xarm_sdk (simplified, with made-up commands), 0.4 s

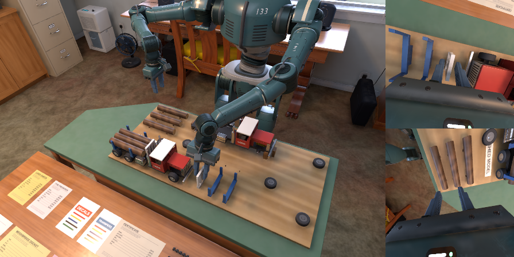R 375 -299 187, 0 0 -100, 100 0 0, 40. L 637 52 72, 26 0 -97, 0 -100 0, 26. Base. Camera 1116 342 845, -61 -39 -69, -49 87 -6
right.set_servo_cartesian([374.7, -299.0, 187.4, -179.8, 0.0, 90.2])
right.set_gripper_position(306)
left.set_servo_cartesian([637.2, 52.2, 72.1, 179.8, -15.1, 0.3])
left.set_gripper_position(198)
base.move(0.0, 0.0, 0.0)

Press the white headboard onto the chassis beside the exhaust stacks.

left.set_servo_cartesian([637.1, 52.1, 71.9, 179.8, -15.2, 0.3])
left.set_gripper_position(0)
